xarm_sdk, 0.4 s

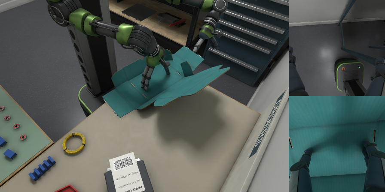R 496 -19 838, 18 -3 -98, -4 -100 2, 126, tips 0 -75 146, 12 74 147, -12 74 147. L 511 334 809, 30 -18 -94, -9 -98 16, 126, tips 0 101 128, 12 -102 129, -12 -102 129. Base. Camera 885 -462 1447, -45 43 -78, 67 74 2
right.set_servo_cartesian([495.6, -19.3, 837.6, 178.9, -10.4, -1.9])
right.set_gripper_position(850)
right.move_thumb(0.0, -74.7, 145.7)
right.move_index(11.5, 74.2, 146.7)
right.move_middle(-11.5, 73.8, 146.8)
left.set_servo_cartesian([510.6, 333.8, 809.0, 170.6, -17.9, -2.5])
left.set_gripper_position(850)
left.move_thumb(0.0, 100.9, 128.3)
left.move_index(11.5, -102.0, 128.9)
left.move_middle(-11.5, -102.0, 128.9)
base.move(0.0, 0.0, 0.0)

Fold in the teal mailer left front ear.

right.set_servo_cartesian([492.7, -19.9, 830.0, 179.1, -10.0, -1.8])
right.set_gripper_position(787)
right.move_thumb(0.0, -68.8, 147.7)
right.move_index(11.5, 73.3, 147.0)
right.move_middle(-11.5, 56.7, 150.9)
left.set_servo_cartesian([507.3, 285.6, 886.4, 172.8, -17.7, -2.7])
left.move_thumb(0.0, 104.5, 125.9)
left.move_index(11.5, -102.3, 128.6)
left.move_middle(-11.5, -102.3, 128.6)
base.move(0.1, -0.2, 0.0)
